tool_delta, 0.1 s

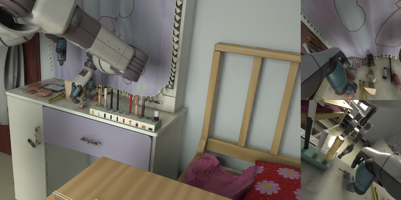R -300 519 1395, -11 99 5, -49 -1 -87, 15, tips 24 33 134, 26 83 135, 9 54 92. L -424 356 1550, 11 99 2, 13 0 -99, 44, tips 20 -14 150, 21 -102 151, 8 -54 93. Base. Camera 551, 3 33 94, 100 -8 0

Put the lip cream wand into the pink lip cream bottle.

R500500502500500500501t500500500m500500500 L500500500500500500501t500499500i500500500m500500500 B500500500
